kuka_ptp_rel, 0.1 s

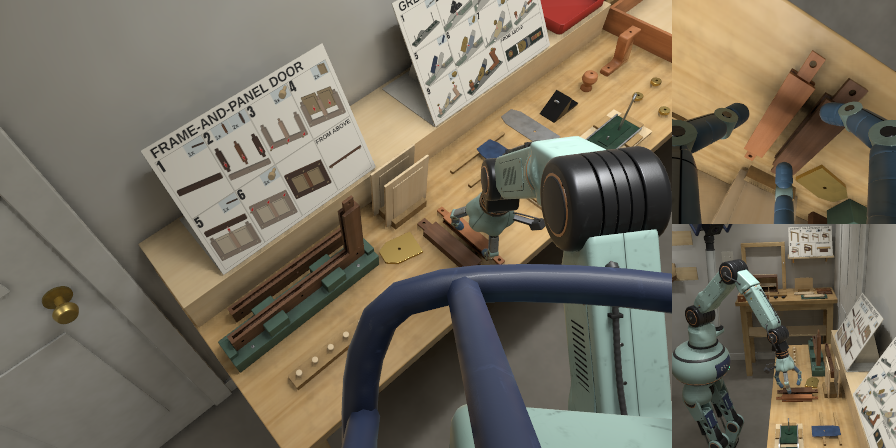R joints 15 39 101 2 25 -125, 544 -145 920, 20 -5 -98, -31 94 -11, 71, tips 0 -43 147, 38 22 146, -38 22 147. Torso joints 322. Base. Camera 26 263 1890, 56 -11 -82, -32 -94 -10

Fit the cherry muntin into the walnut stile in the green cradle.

PTP_REL {A1 -0.17, A2 0.57, A3 -1.50, A4 -0.22, A5 1.72, A6 0.37}
GRIP(70.8)
